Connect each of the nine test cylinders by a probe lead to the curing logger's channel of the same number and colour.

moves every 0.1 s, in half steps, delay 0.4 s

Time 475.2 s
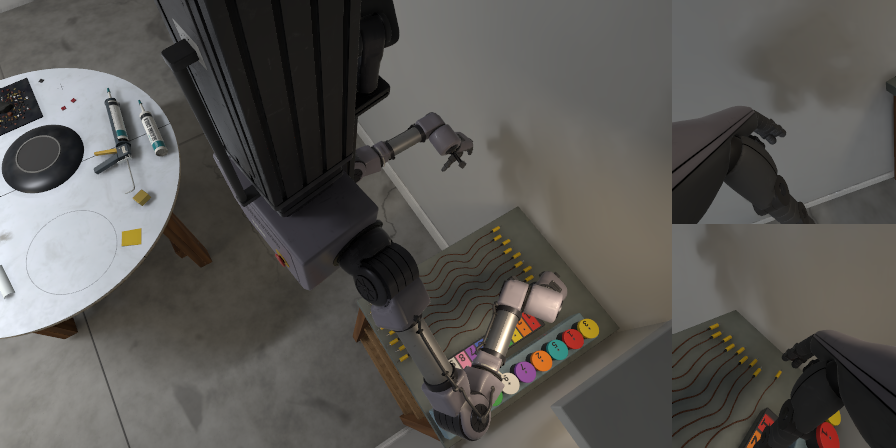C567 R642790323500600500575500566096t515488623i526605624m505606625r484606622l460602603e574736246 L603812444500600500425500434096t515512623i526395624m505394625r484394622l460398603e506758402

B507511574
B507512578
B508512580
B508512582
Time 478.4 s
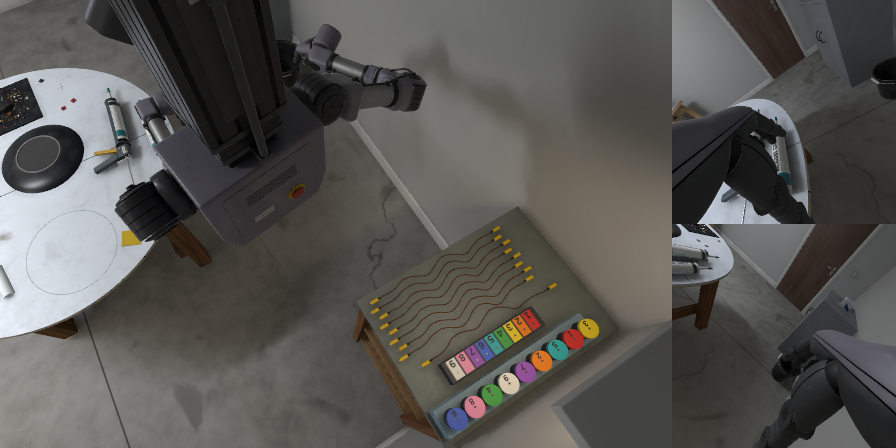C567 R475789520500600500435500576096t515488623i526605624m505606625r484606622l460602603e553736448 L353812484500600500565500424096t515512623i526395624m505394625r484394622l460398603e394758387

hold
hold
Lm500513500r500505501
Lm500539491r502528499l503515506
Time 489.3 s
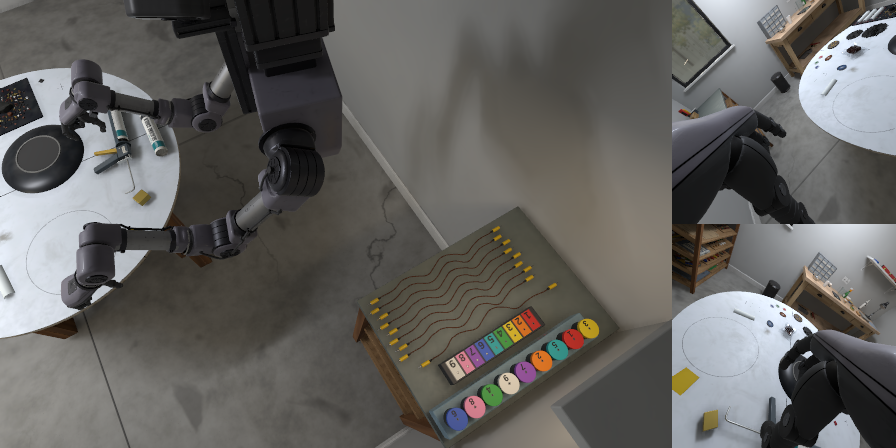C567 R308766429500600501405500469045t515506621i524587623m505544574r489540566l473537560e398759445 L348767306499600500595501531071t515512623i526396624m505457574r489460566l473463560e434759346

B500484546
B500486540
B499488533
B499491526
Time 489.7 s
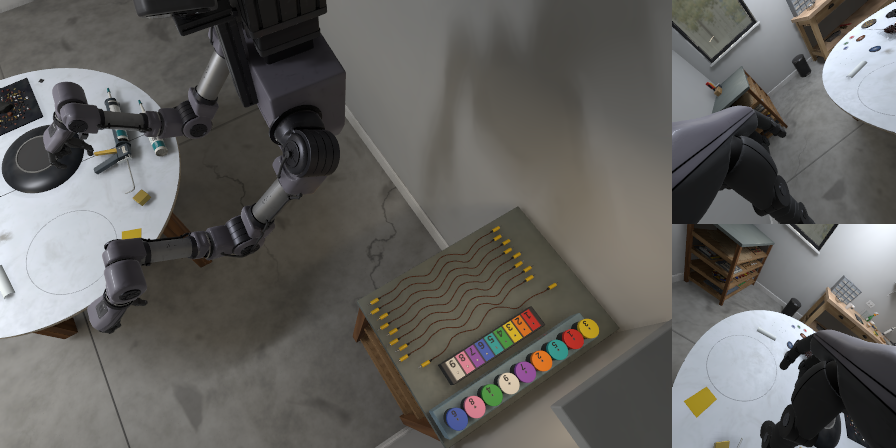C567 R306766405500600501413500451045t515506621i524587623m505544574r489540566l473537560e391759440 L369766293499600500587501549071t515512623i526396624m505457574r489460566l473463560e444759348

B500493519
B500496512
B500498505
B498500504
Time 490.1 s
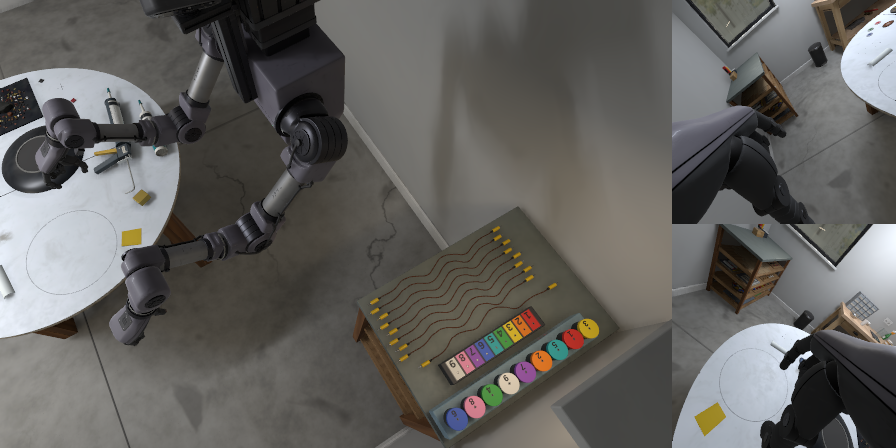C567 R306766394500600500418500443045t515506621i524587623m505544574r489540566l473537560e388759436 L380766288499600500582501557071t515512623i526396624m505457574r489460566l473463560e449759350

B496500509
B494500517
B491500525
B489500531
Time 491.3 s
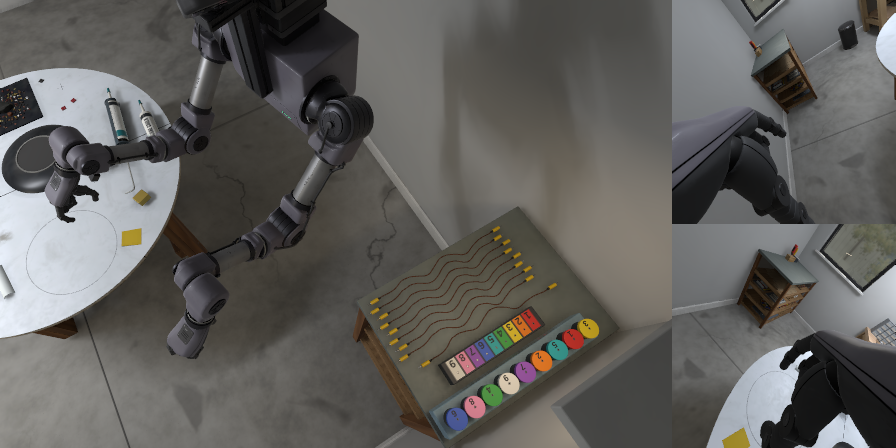C567 R325766366500600500433500426045t515506621i524587623m505544574r489540566l473537560e396759425 L421766279500600500567501574071t515512623i526396624m505457574r489460566l473463560e476759356

B472498577
B470498581
B470498582
B470498584
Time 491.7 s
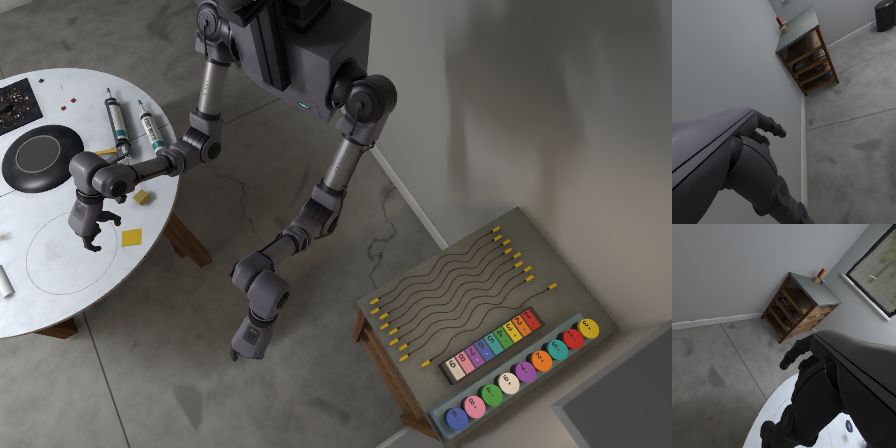C567 R349766345500600500449500414045t515506621i524587623m505544574r489540566l473537560e407759417 L460766279500600500551501586071t515512623i526396624m505457574r489460566l473463560e500759366

B469498587
B469498586
B468498587
B468498587
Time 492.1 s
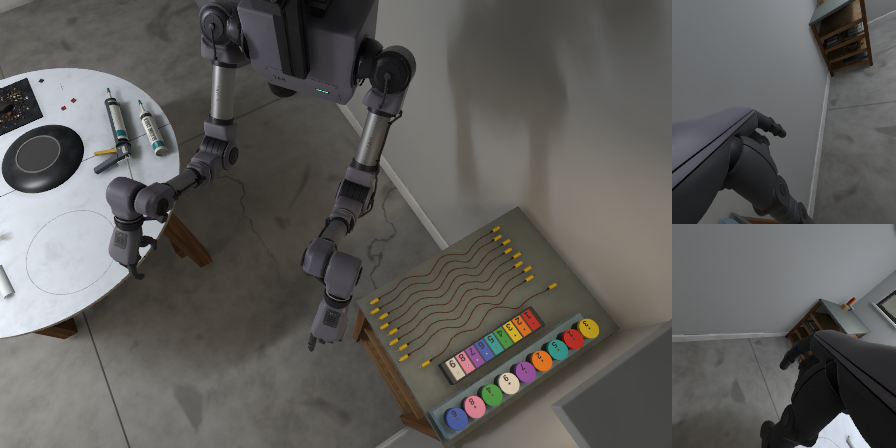C567 R382766327500600500471500404045t515506621i524587623m505544574r489540566l473537560e422759411 L506766290500600500529501596071t515512623i526396624m505457574r489460566l473463560e524759384

B469498584
B471498581
B472498579
B472498576
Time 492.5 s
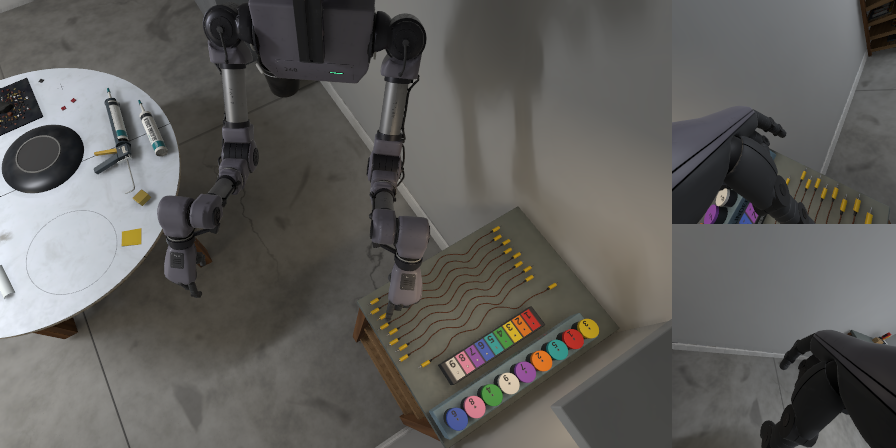C567 R421766318500600500496500400045t515506621i524587623m505544574r489540566l473537560e438759409 L550766313500600500504501600071t515512623i526396624m505457574r489460566l473463560e544759409

B474498571
B476499566
B478499562
B479499558
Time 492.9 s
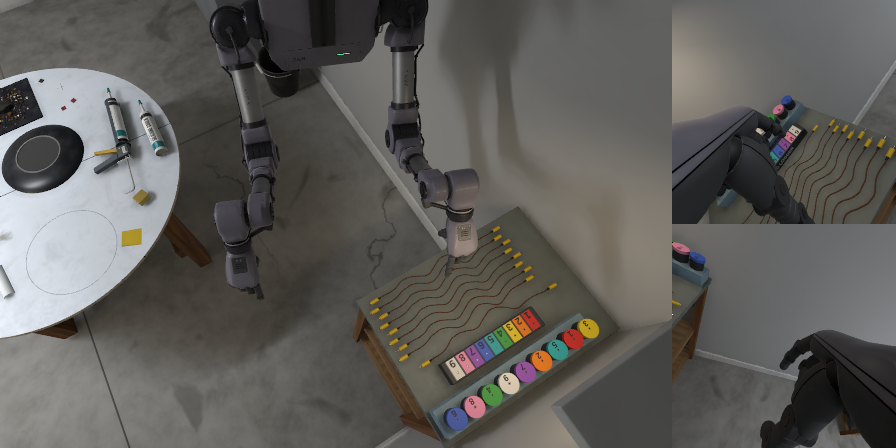C567 R459766318500600500520500402045t515506621i524587623m505544574r489540566l473537560e454759410 L585766344500600499480501598071t515512623i526396624m505457574r489460566l473463560e556759435

B481499551
B484500544
B486500538
B489500532
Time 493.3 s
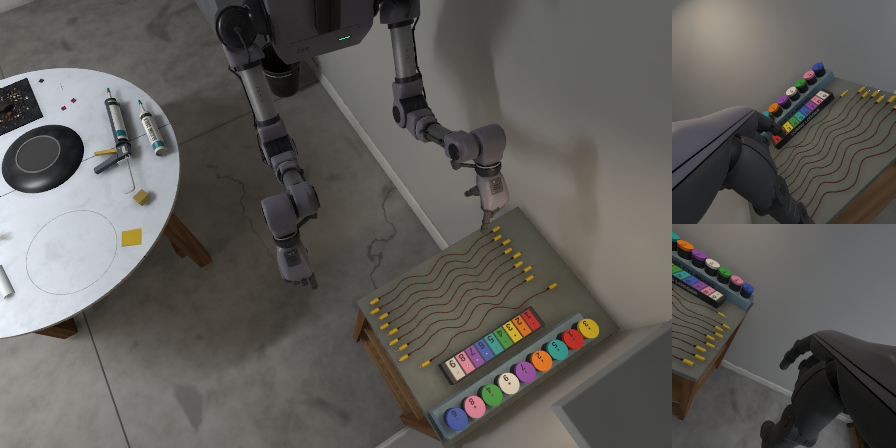C567 R491767326500600500541500409045t515506621i524587623m505544574r489540566l473537560e465759414 L609766379500600499459500591071t515512623i526396624m505457574r489460566l473463560e561759457

B491500525
B494500518
B496500510
hold
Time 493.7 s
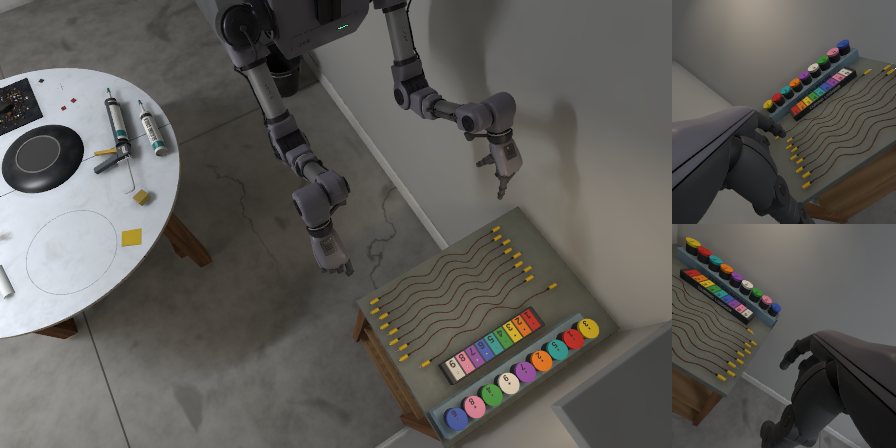C567 R507766332500600500550500414045t515506621i524587623m505544574r489540566l473537560e472759418 L618766397500600499450501586071t515512623i526396624m505457574r489460566l473463560e562759472

hold
hold
hold
hold
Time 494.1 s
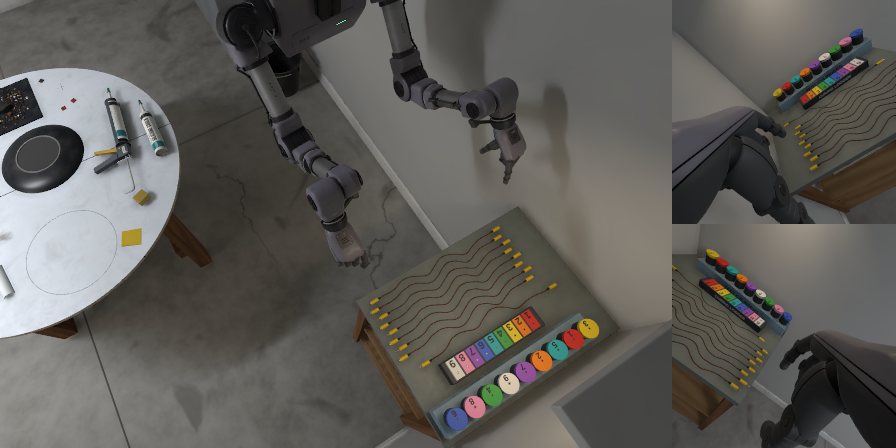C567 R513766335500600500554500416045t515506621i524587623m505544574r489540566l473537560e473759419 L622766406500600500446500584071t515512623i526396624m505457574r489460566l473463560e562759476

E496501
E481504
E454509
E421515
E390521
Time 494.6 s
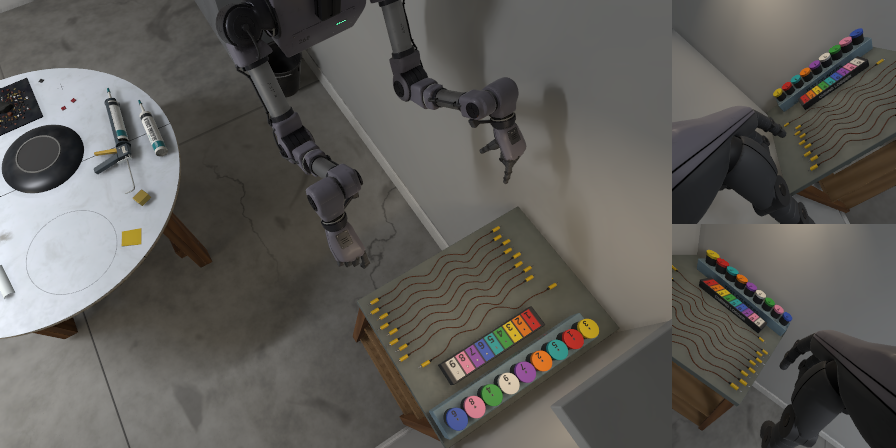C567 R513766335500600500554500416045t515506621i524587623m505544574r489540566l473537560e473759419 L622766405500600500446500584071t515512623i526396624m505457574r489460566l473463560e562759476

E365526
E349529
E346530
E353528
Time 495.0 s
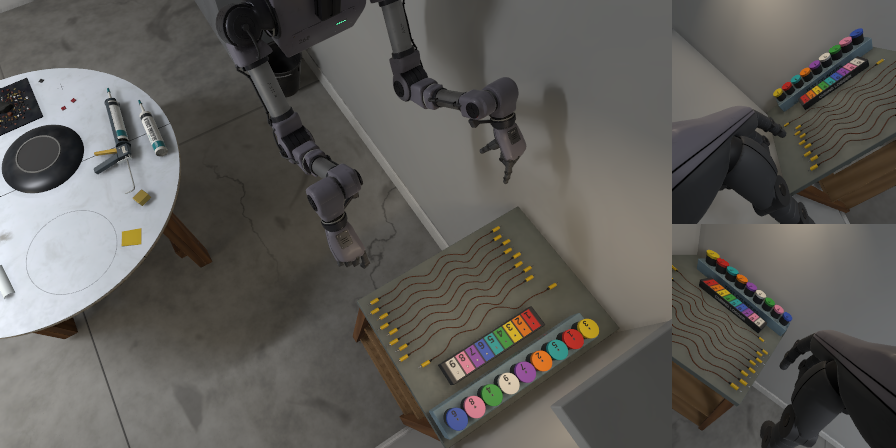C567 R513766335500600500554500416045t515506621i524587623m505544574r489540566l473537560e473759419 L622766405500600500446500584071t515512623i526396624m505457574r489460566l473463560e562759476

E370525
E396520
E429514
hold
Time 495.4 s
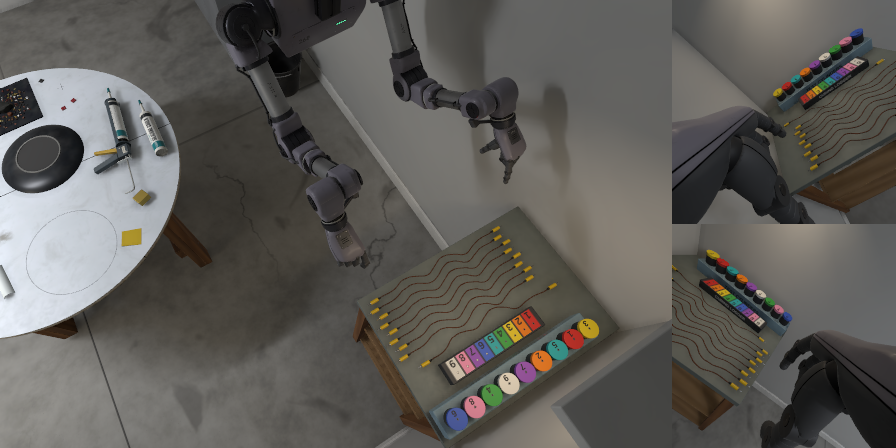C567 R513766335500600500554500416045t515506621i524587623m505544574r489540566l473537560e473759419 L622766405500600500446500584071t515512623i526396624m505457574r489460566l473463560e562759476

hold
hold
hold
hold
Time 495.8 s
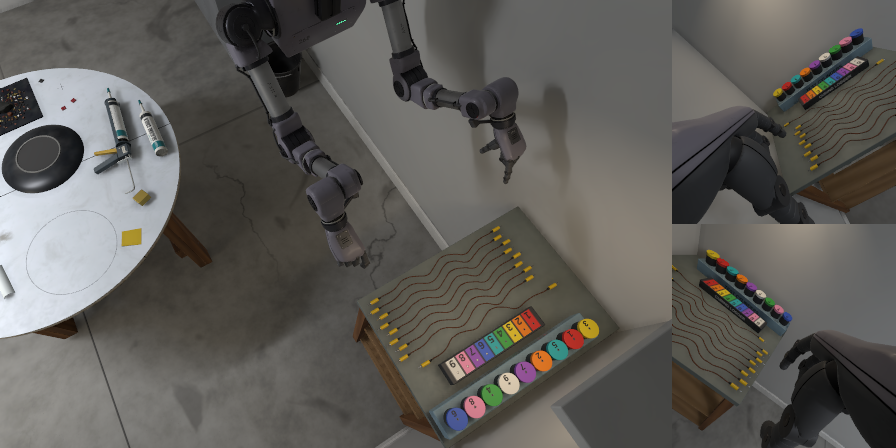C567 R513766335500600500554500416045t515506621i524587623m505544574r489540566l473537560e473759419 L622766405500600500446500584071t515512623i526396624m505457574r489460566l473463560e562759476

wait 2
R500502500 L500502500
R500510500e500510500 L500510500e500510500
R500522500e500522500 L500522500e500522500
R500532500e500532500 L500532500e500532500
R500538500e500538500 L500538500e500538500
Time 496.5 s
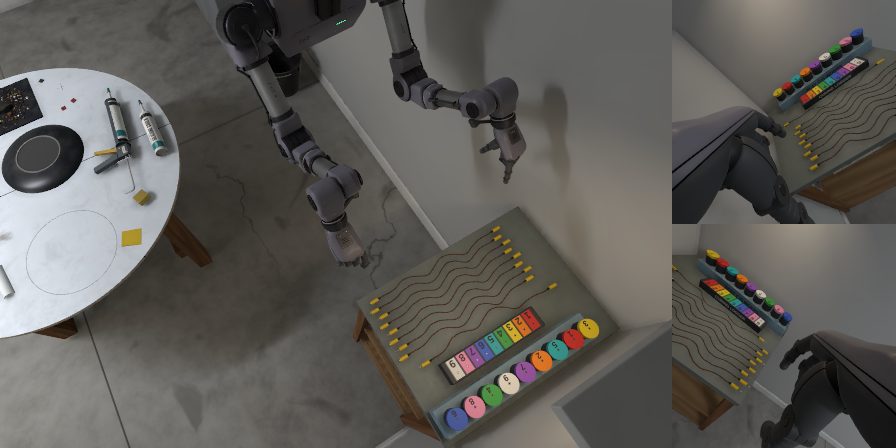C567 R513766335500600500554500416045t515506621i524587623m505544574r489540566l473537560e473759419 L622767405500600500446500584071t515512623i526396624m505457574r489460566l473463560e562759476

R500548500e499546502 L500550500e498546503
R500556500e498548503 L499556502e498548503
R500550500e499546502 L500550500e499546502
R500542500e500544500 L500540500e500542500
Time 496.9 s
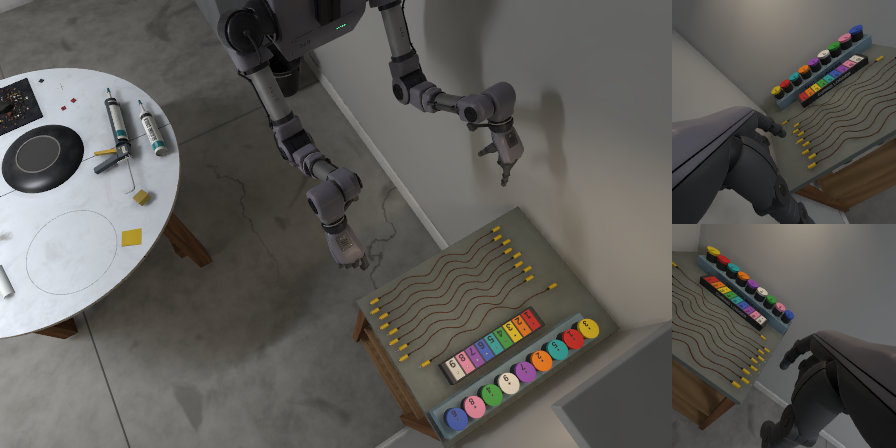C567 R513773335500600500554500416045t515506621i524587623m505544574r489540566l473537560e473765419 L622773405500600500446500584071t515512623i526396624m505457574r489460566l473463560e562765476

R500540500e500542500 L501538498e500542500
R500542500e500542500 L500544500e500542500
R500542500e500542500 L500542500e500542500
R500540500e500542500 L500540500e500542500
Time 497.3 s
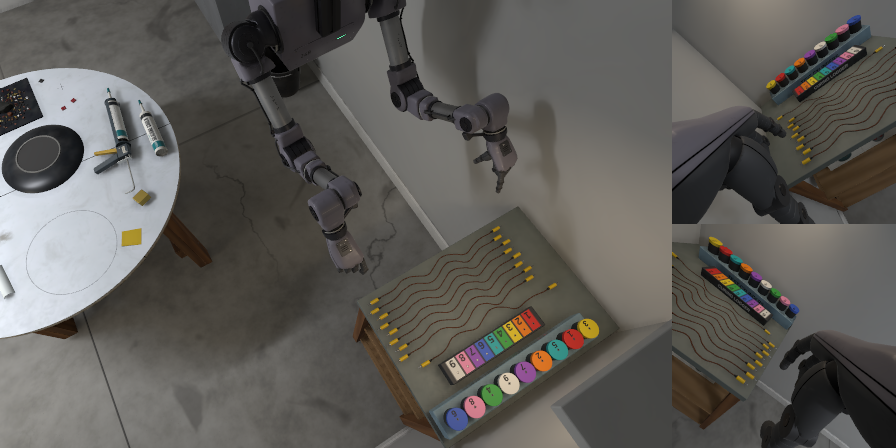C567 R513784335500600500554500416045t515506621i524587623m505544574r489540566l473537560e473775419 L622784405500600500446500584071t515512623i526396624m505457574r489460566l473463560e562775477

R500544500e500544500 L500542500e500544500
R499544502e500544500 L500546500e500544500
R500544500e500544500 L500544500e500544500
R500542500e500542500 L500542500e500542500
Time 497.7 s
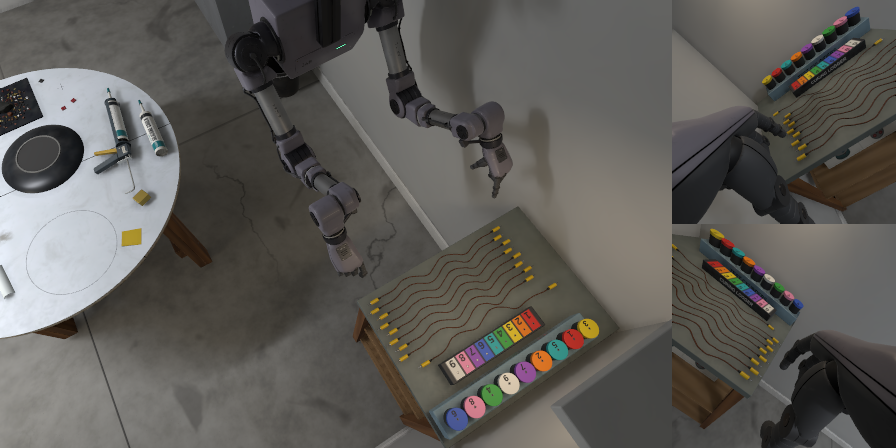C567 R513794335500600500554500416045t515506621i524587623m505544574r489540566l473537560e473784419 L622794405500600500446500584071t515512623i526396624m505457574r489460566l473463560e562784477

R500542500e500542500 L500542500e500542500
R500540500e500540500 L500540500e500542500
R500540500e500540500 L500540500e500542500
R500540500e500542500 L500540500e500542500
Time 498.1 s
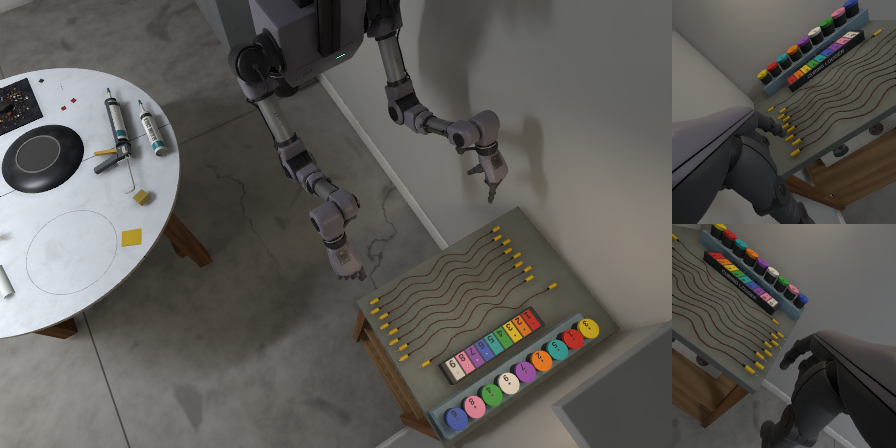C567 R513803335500600500554500416045t515506621i524587623m505544574r489540566l473537560e473793419 L622803405500600500446500584071t515512623i526396624m505457574r489460566l473463560e562794477

R500542500e500542500 L500542500e500542500
R500542500e500542500 L500540500e500542500
R500536500e501540498 L500536500e501540498
R500526500e503536495 L500528500e503536495
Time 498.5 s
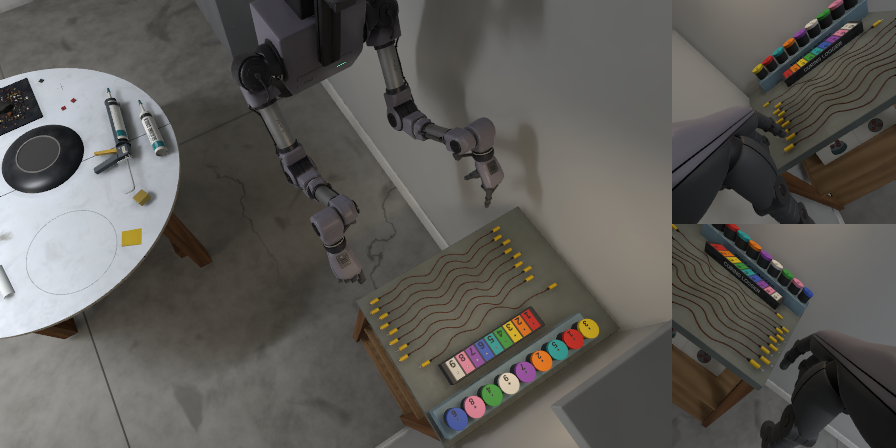C567 R513812335500600500554500416045t515506621i524587623m505544574r489540566l473537560e473802419 L622812405500600500446500584071t515512623i526396624m505457574r489460566l473463560e562802477

R500514500e503522495 L500514500e502522497
hold
hold
hold
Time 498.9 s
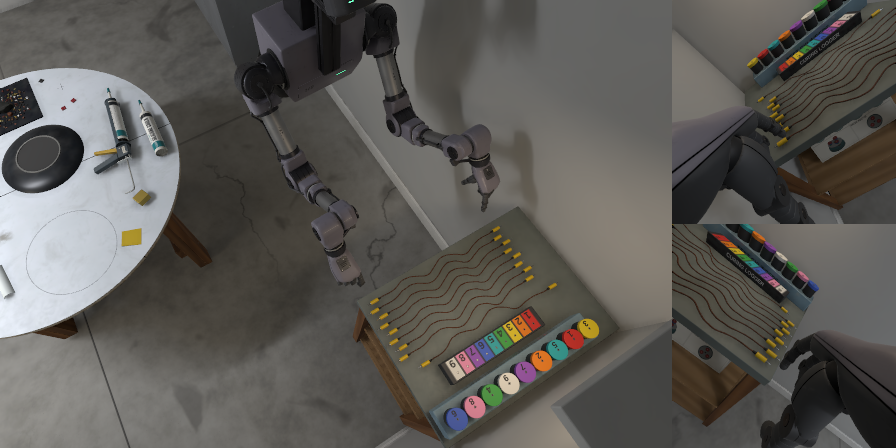C567 R513818335500600500554500416045t515506621i524587623m505544574r489540566l473537560e473811419 L622818405500600500446500584071t515512623i526396624m505457574r489460566l473463560e562811476

hold
hold
R517510492494504510500 L512510484506498490500t500497501i499507501
R534516484487508520500 L524518470511496479500t500494501i499510501
R546518477484510525500 L532518461516496472500t500491501i499512501
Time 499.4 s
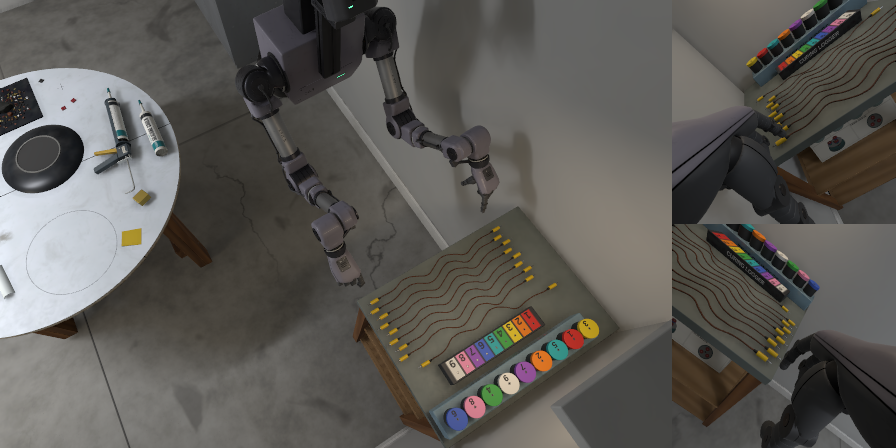C567 R513819335500600500554500416045t515506621i524587623m505544574r489540566l473537560e473812419 L622819405500600500446500584071t515512623i526396624m505457574r489460566l473463560e562812476

R547520478482512529500 L533520459517496470500t500490500i499510498
R546522480481510530500 L534520458517496470500t500490499i500505500
R550522482481510530500 L534522458518496469500t500494500i500504498
R548522481479510529500 L533520460518496469500t500495498
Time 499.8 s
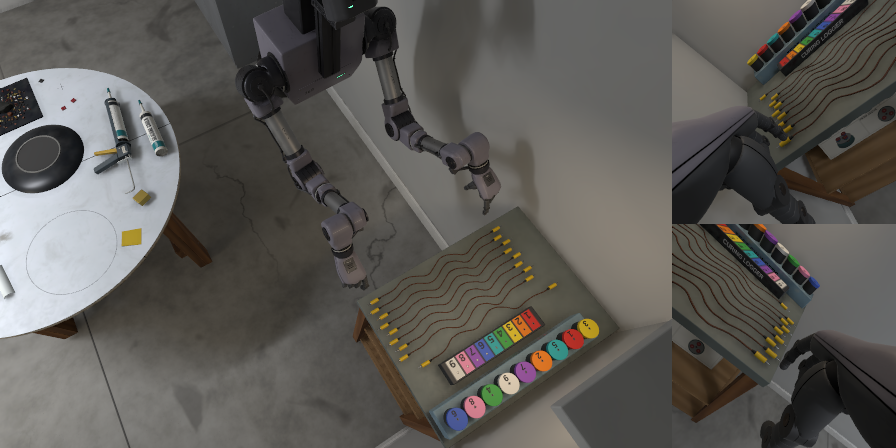C567 R518821332488599493550500413045t515506621i524587623m505544574r489540566l473537560e482809421 L626822401512599507444501583060t515506624i525405626m505457574r489460566l473463560e560809471

R548520481479510529500 L530522460516496468500t500495501i500506499r500500499
R540518485482508524500 L527518465513498473500t500499499i500500499r500500499
R531514489485504519500 L520514472511500479500t500499499r500501500
R518510495 L511508483506500487500r500500501
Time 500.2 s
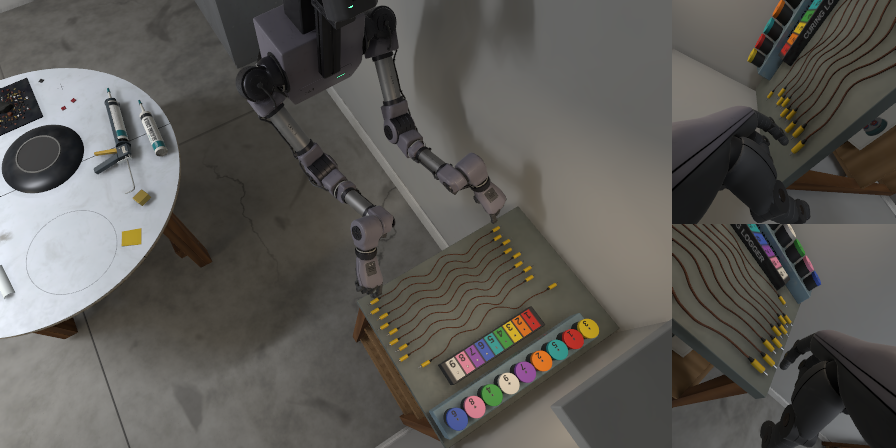C567 R528826327463591481542498409045t515506621i524587623m505544574r489540566l473537560e493802423 L635826391535591522442503581046t515496623i524413624m505457574r489460566l473463560e558803464

R506504499498500503500
hold
R500500500
hold
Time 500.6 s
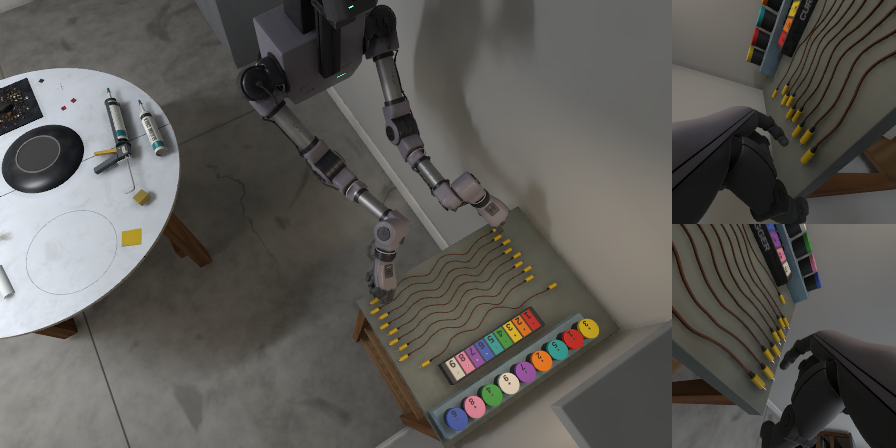C567 R534828325452584475540495408045t515506621i524587623m505544574r489540566l473537560e497796422 L639828387546584528441505581045t515494622i524413623m505457574r489460566l473463560e559798459

R498504499 L502504501
R493522503 L506522506500498500500
R490542505498502499500 L506540509501496498500
R492548505 L503546509
R496538502500500500500 L501538503
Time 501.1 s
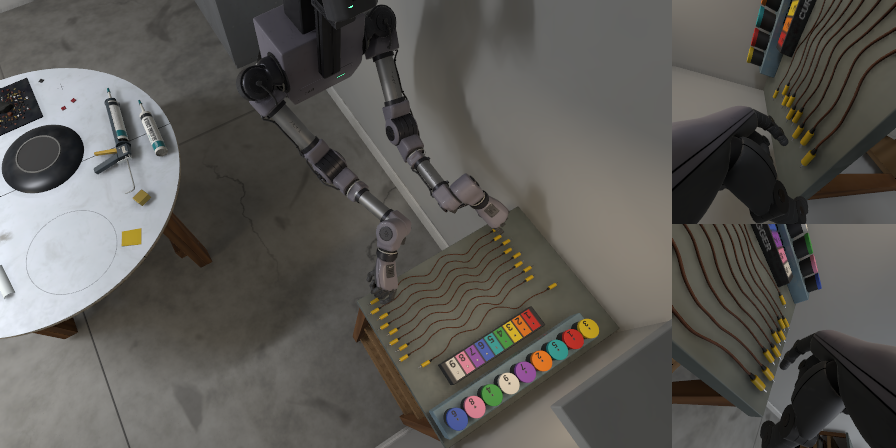C567 R534828325452584475540495408045t515506621i524587623m505544574r489540566l473537560e497796422 L639828387546584528442505581045t515494622i524413623m505457574r489460567l473463560e559798459

R498526499 L501526498
R501518498 L501516498
R501512498 L500512500
R500508500 L500508500
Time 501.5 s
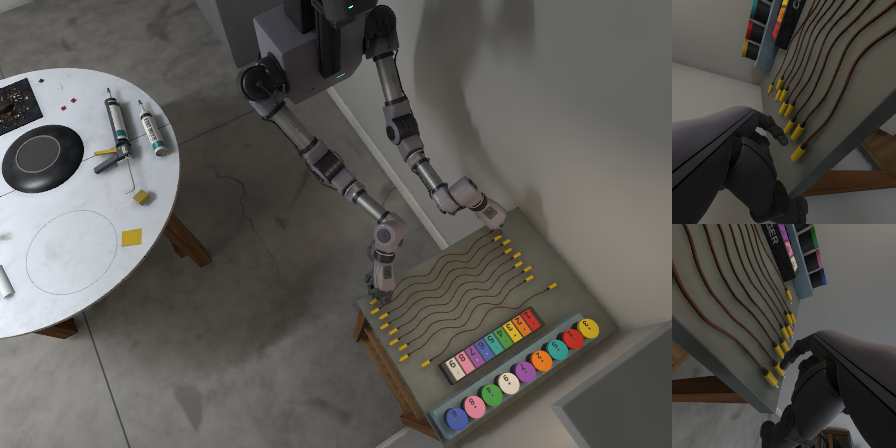C567 R532837325452584474539494408045t515506621i524587623m505544574r489540566l473537560e495799423 L640837388546584529440505580045t515494622i524413623m505457574r489460567l473463560e560799461

L500506500
hold
hold
Ri500502500 Li500498500
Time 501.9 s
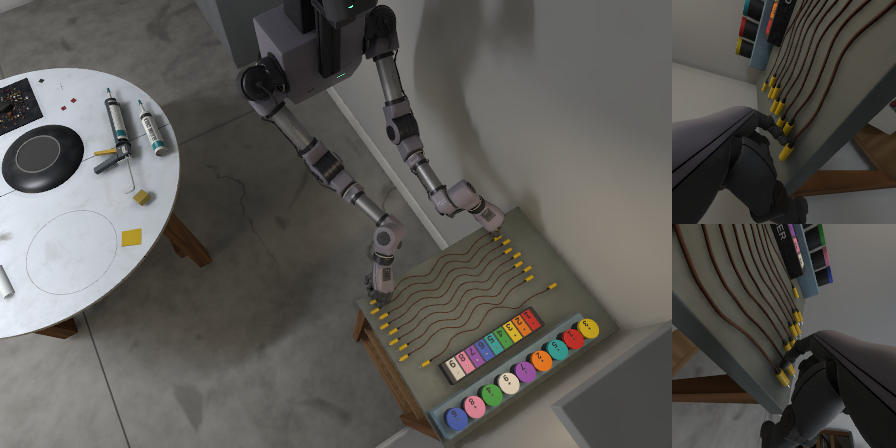C567 R532839325452584474539494408044t515506621i524587623m505544574r489540566l473537560e495799422 L640839388546584529440505580044t515494622i524413623m505457574r489460567l473463560e560799461

R496506502501500503500t500504495i500498495 L500506504503500499500t500497495i500502495
R493508503497500508500t500507491i500494491 L500508507503500495500t500494491i500506491
R492508502496500509500t500510488i499490488 L502508508505500492500t500491487i499510488
R492506502496500507500t500510491i499490491 L502506508504498493500t500490490i499510491
